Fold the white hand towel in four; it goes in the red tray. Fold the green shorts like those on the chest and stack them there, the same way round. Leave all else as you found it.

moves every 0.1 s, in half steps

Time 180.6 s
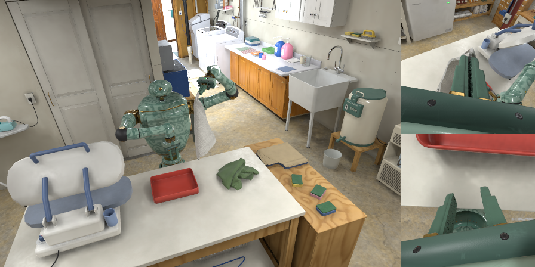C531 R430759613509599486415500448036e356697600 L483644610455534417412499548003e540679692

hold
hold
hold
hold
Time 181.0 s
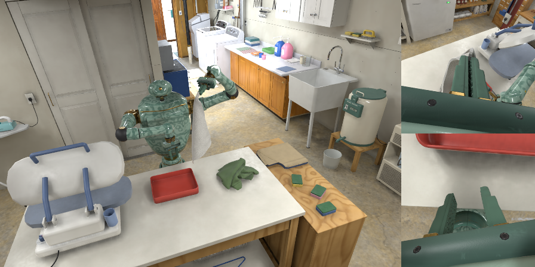C531 R430759613509599486415500448036e356697600 L483644610455534417412500548003e540679692

hold
hold
hold
hold
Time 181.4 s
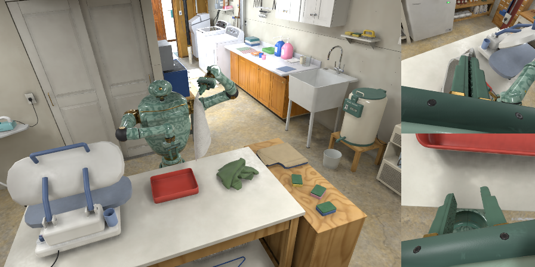C531 R430759613509599486415500448036e356697600 L483644610455534417412499548003e540679692

hold
hold
hold
hold
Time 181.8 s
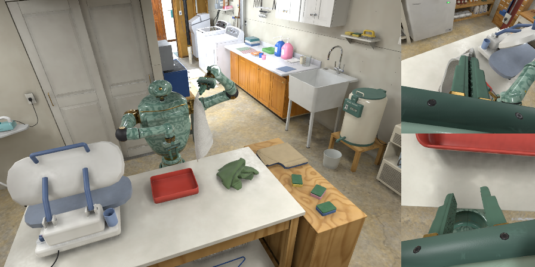C531 R430759613509599486415500448036e356697600 L483644610455534417412500548003e540679692

hold
hold
hold
hold
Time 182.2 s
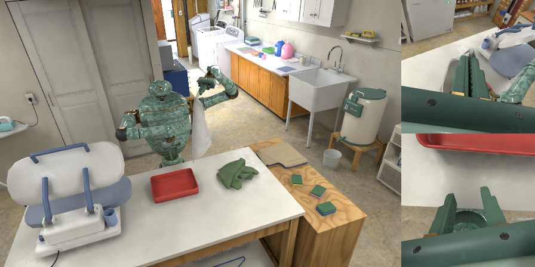C531 R430759613509599486415500448036e356697600 L483644610455534417412499548003e540679692

hold
hold
hold
R496506499498504500540
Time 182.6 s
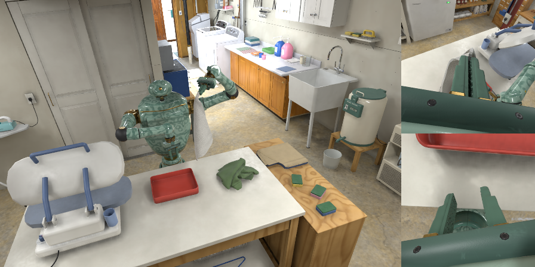C531 R430759613509599486415500448036e356697600 L483644610455534417412499548003e540679692

R490516497496508497540
R485528492493512495540
R481534489491516495515
R482536487490516497500
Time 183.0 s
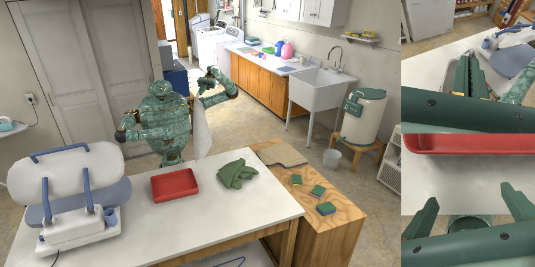C531 R427765612510597480411500455090e354700599 L483644610455534417412500548003e540679692

R482536483490516497500
R484536482490516497500
R486538482492516497500
R489538480492514497500
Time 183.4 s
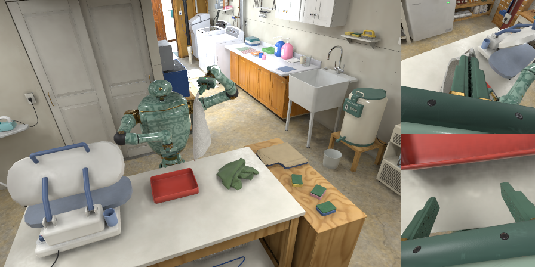C531 R424772608510596473406500465090e352704599 L483644610455534417412499548003e540679692

R491536477492512497500
R494536473494512497500
R496530469494510499500
R503520466496506499500
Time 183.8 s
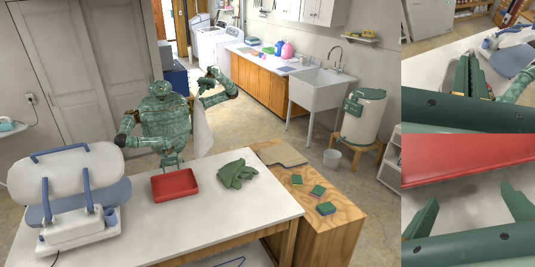C531 R423781602508594468403500475090e352709599 L483644610455534417412500548003e540679692

R512508461
R516502460
R518500460
R522498461e512512502
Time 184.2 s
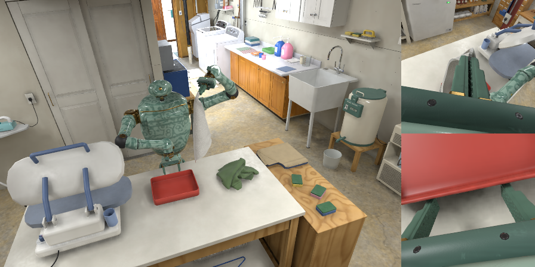C531 R426782593508594467403500475090e353710599 L483644610455534417412500548003e540679692

R523498463e516510500
R523500463
R523500463
R526498461
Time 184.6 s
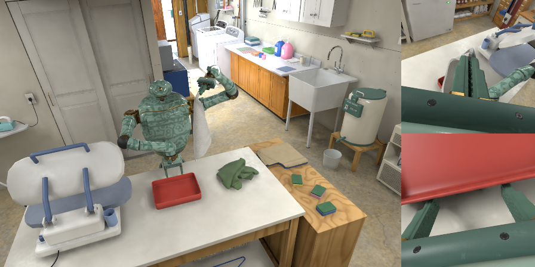C531 R431782585508594467403500475090e357711599 L483644610455534417412499548003e540679692

R523498463
R523498463
R521500463
R522500461
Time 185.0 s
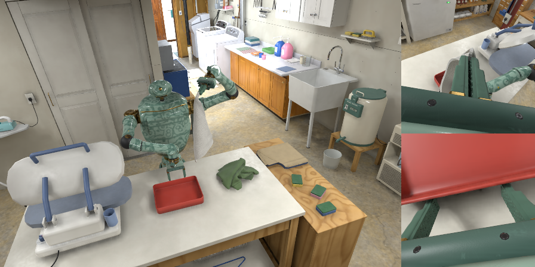C531 R436782577508594467403500475090e362712600 L483644610455534417412500548003e540679692

R522498461
R522498461
R520500460
R521500463498500500500
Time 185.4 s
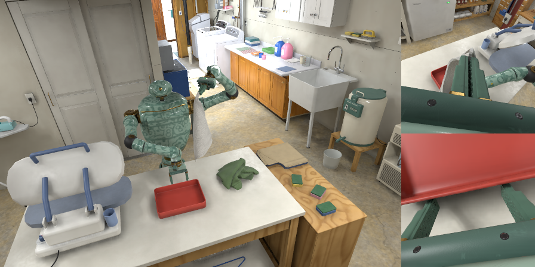C531 R441782568509594467403500475090e367713601 L483644610455534417412500548003e540679692

R521498463
R522498461
R520498462
R514498470
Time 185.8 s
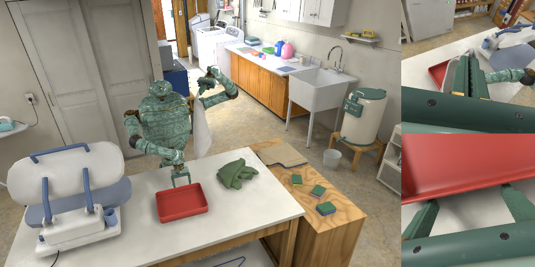C531 R445782560509594467403500475090e374715603 L483644610455534417412500548003e540679692

R511500477
hold
hold
R500498500
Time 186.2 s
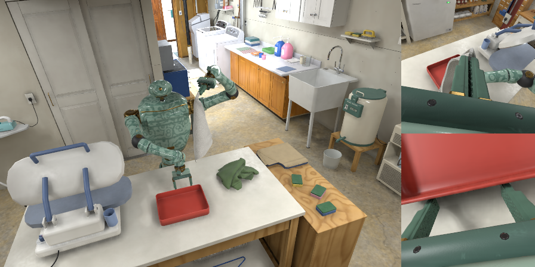C531 R447782557509594467403500475090e377715604 L483644610455534417412499548003e540679692

hold
hold
hold
hold
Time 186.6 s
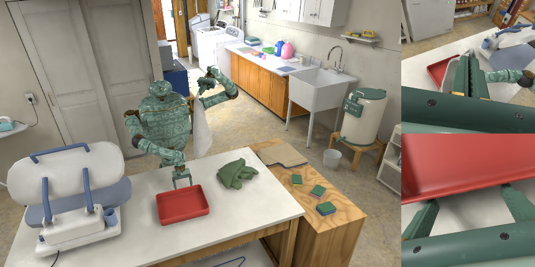C531 R447782557509594467403500475090e378715604 L483644610455534417412499548003e540679692

hold
R500498500
hold
hold
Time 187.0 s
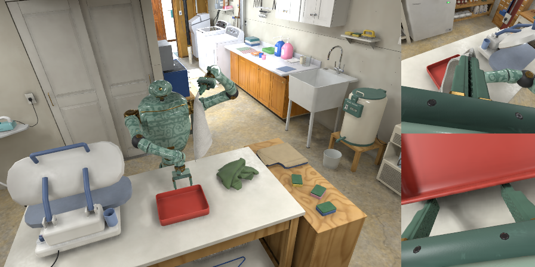C531 R447782557509594467403500475090e378715604 L483644610455534417412499548003e540679692

R500498502
hold
hold
hold
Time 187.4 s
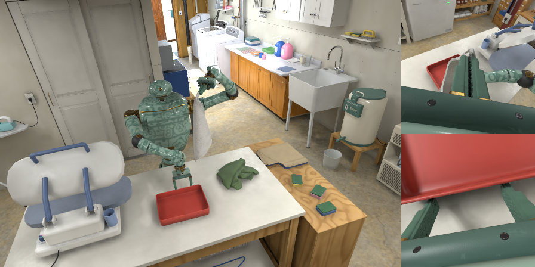C531 R447782557509594467403500476090e378715604 L483644610455534417412499548003e540679692

hold
hold
hold
hold
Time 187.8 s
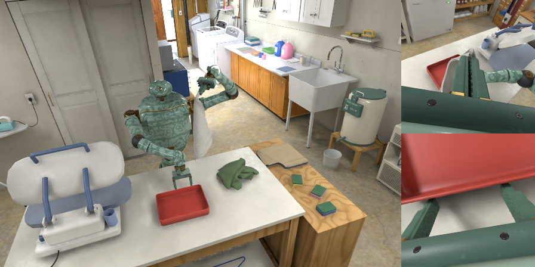C531 R447782557509594467403500475090e378715604 L483644610455534417412499548003e540679692

hold
hold
hold
hold
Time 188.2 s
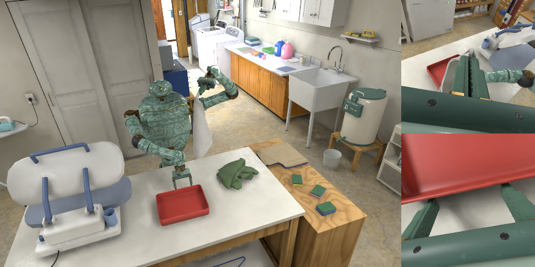C531 R447782557509594467403500475090e378715604 L483644610455534417412499548003e540679692

hold
hold
hold
hold
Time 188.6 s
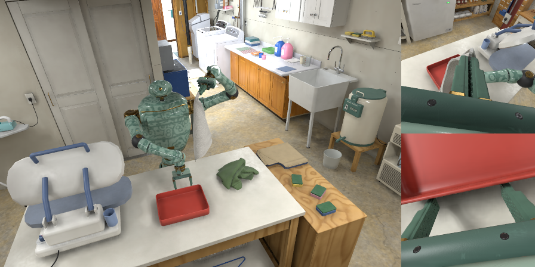C531 R447782557509594467403500475090e378715604 L483644610455534417412499548003e540679692

hold
hold
hold
R497494506502508500460 L501498496500494500500
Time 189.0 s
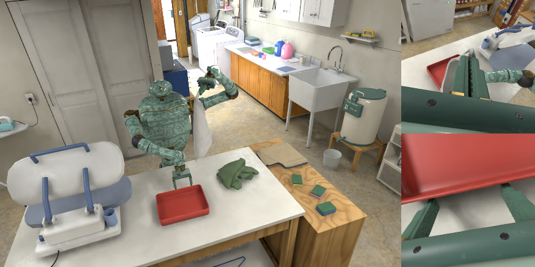C531 R447782557509594467403500476090e378715604 L483644610455534417412499547003e540679692

R494490511504516501500 L501498490500490500500
R492486517508526501500 L503500482500484500500
R491484523510532501500 L505500479500480500500
R490480525510536499500 L505500477498478500500
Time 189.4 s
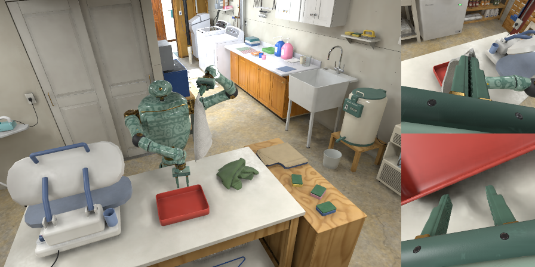C531 R446779560503596471400501493050e379713604 L484644607463534413408499539003e539677690

R490480525510536499500 L505500477498478500500
R490480525510536499500 L503500476500478500500
R490478525512536498500e500494500 L504500474500478498500
R490478525512536498500e498496500 L504498474500478500500
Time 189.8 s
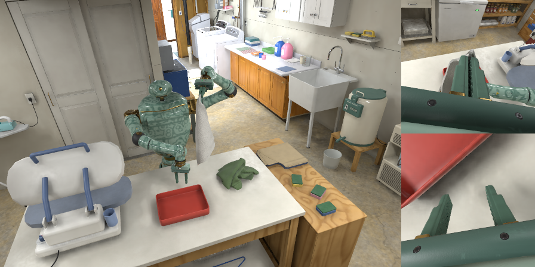C531 R444774566497598480403502523050e379711604 L485644600479534408402500522003e537674688

R490478525512534498500 L501498476500478500500
R492476525512534498500 L501500476498478500500
R492474527512536498500 L501502476498478498500
R494474527515536496500 L499500478500478500500
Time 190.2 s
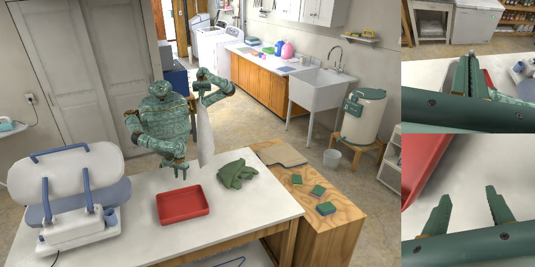C531 R442769572495599490412500547050e378709604 L485645595494534406400500507003e534670685

R494474527515534496500 L499500478500478500500
R496474526513532494500 L497500477500478500500
R498474526514532490500 L497502477500480500500
R496474526514534488500 L497502479500480500500
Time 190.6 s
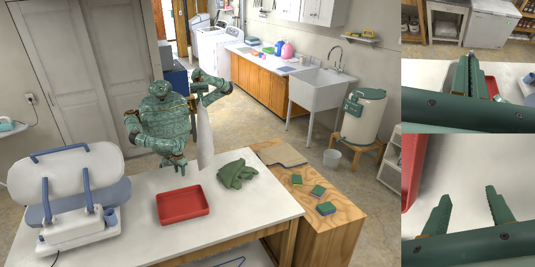C531 R442765576499600500424499565050e375707603 L485645590506535406400500493003e529665680

R497476524514532488500 L497500481498482500500
R499476522512532486500 L494500483498482500500
R501476522512532484500 L494502483500484500500
R503476523513530482500 L492502483500484500500
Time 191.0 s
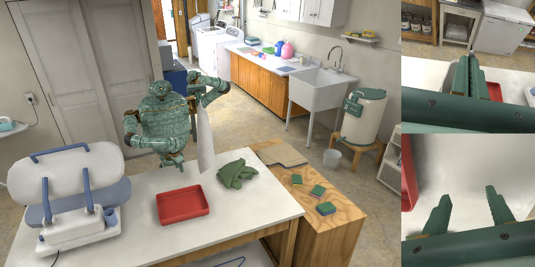C531 R441759582512599509444499583050e367709601 L484646585519534408402500480003e525661677

R503476521511530481500 L492500483500484500500
R501474518511530481500 L492500483500484498500
R501474518509530479500e458534498 L494500485498484500500
R504472517509530479500 L492502485498484500500
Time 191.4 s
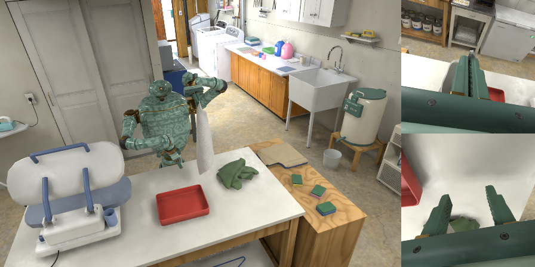C531 R442754585527596512461500592050e359714600 L483646582528534410405500470003e519657673

R504472515507530479500 L492502485500484500500
R506470513505530477500 L492502483500482500500
R506468513505528477500 L492502483500482500500
R507464511503528476500 L490500482500484500500
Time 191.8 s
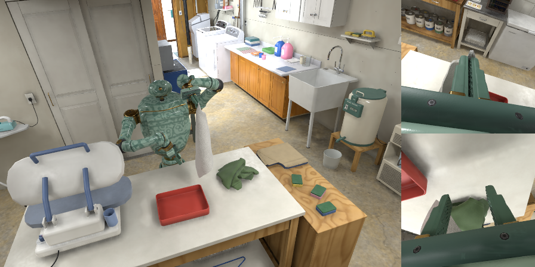C531 R443748588544589508483500598050e351720600 L481647578539535415409500459003e512654669

R509464507502528474500 L492500485498484500500
R513464508500526474500 L492500485498484498500
R517464508498526473500 L492500485500484498500
R523464507498526473500 L494500487500486500500
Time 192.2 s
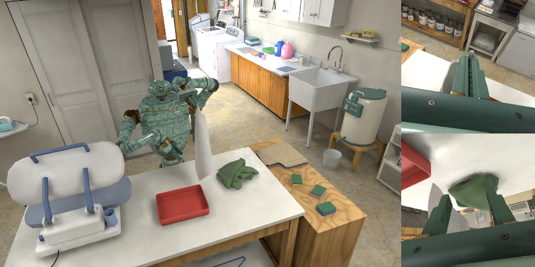C531 R446739589563578495505502600050e346725602 L479648574549534420415500447003e504651665

R527464506498526473500 L493500489498486500500
R529464508496526473500 L493500489498486500500
R529466508494526473500 L493500489500488500500
R529466506494526473500 L493500491500488500500
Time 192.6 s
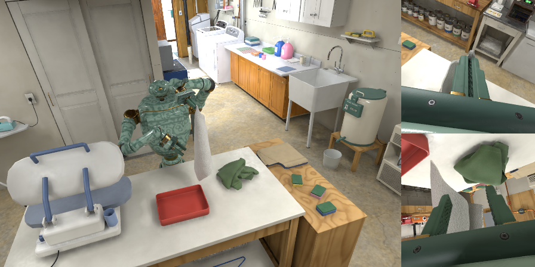C531 R451733590573566482522502597050e347731603 L478648571556534424419500441003e498650662

R531466506492526473500 L493500491500488500500
R532466505492526473500 L493500491498490500500
R532464505492524475500e524508501 L493500491498490500500
R526470504493520479500e508468489 L495500493500492500500
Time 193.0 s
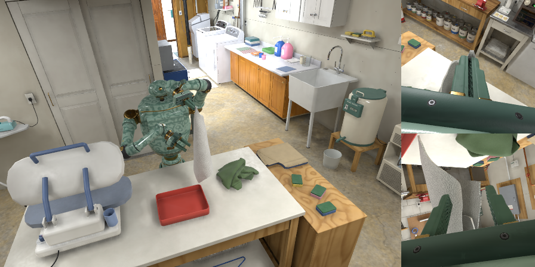C531 R459725591579548463542500591050e352734604 L477648569562534429425499434003e492649659

R518480505494514485500e491438480 L497498495500494500500
R506490501497508492500e488452486 L498498500
Re495482495
R500498502
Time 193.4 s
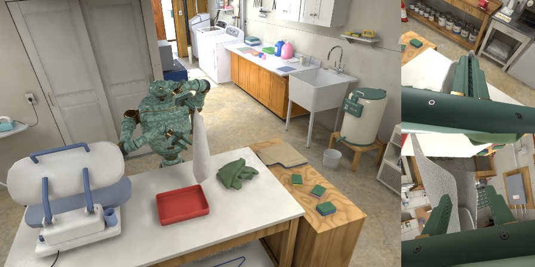C531 R460723591580543457547500588050e350726601 L476649568563534430426500433003e490649658

hold
hold
hold
hold
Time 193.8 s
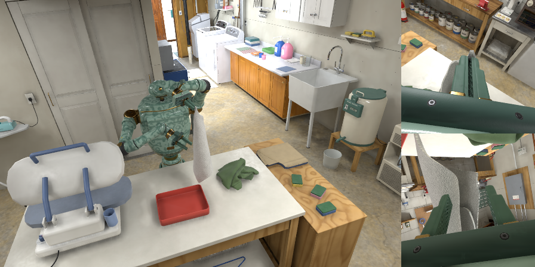C531 R461723592580543458547500588050e350726601 L476648568563534430426500433003e490649658

R500500502 L502498502
hold
hold
R500498502
